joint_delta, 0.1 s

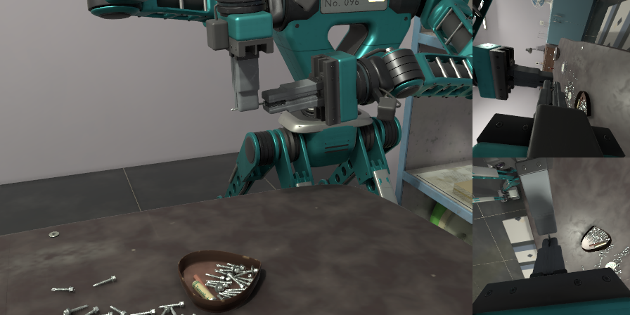R joints 112 67 -95 97 -77 103 -59, 430 -361 186, 0 5 -100, 100 0 0, 2. L joints 67 -9 -72 69 -71 24 43, 431 -321 181, 0 -99 -10, 0 10 -99, 6. Torso joints 21. Camera 1130 -619 404, -88 30 -38, 33 94 -1

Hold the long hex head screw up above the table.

R500500500500500500500498 L501500499500499499502494
